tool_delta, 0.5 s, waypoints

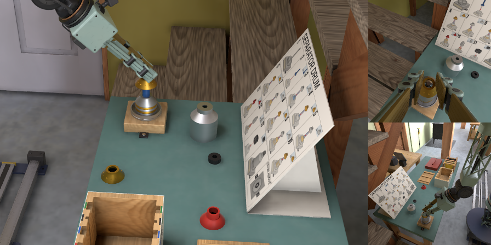R -75 803 1307, 62 75 21, 32 -1 -95, 30. Camera 971, 2 60 80, 100 -3 0

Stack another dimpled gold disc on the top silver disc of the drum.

R467499537501500501526
